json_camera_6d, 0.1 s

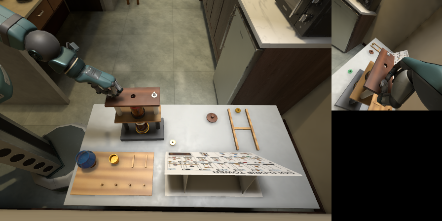R -199 -56 589, 4 53 84, 98 13 -13, 10, tips 17 27 107, 18 59 108, 7 44 67. Base. Camera 787, -1 -53 -85
{"arm": {"position": [-0.199, -0.056, 0.589], "rotation": [0.182, -0.835, 0.520, 0.982, 0.133, -0.131], "gripper": 0.010, "thumb": [0.017, 0.027, 0.107], "index": [0.018, 0.059, 0.108], "middle": [0.007, 0.044, 0.067]}, "base": [0.000, 0.000, 0.000]}

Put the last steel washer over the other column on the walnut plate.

{"arm": {"position": [-0.199, -0.054, 0.592], "rotation": [0.181, -0.835, 0.519, 0.983, 0.132, -0.131], "gripper": 0.007, "thumb": [0.017, 0.028, 0.105], "index": [0.019, 0.055, 0.106], "middle": [0.007, 0.044, 0.066]}, "base": [0.000, 0.000, 0.000]}
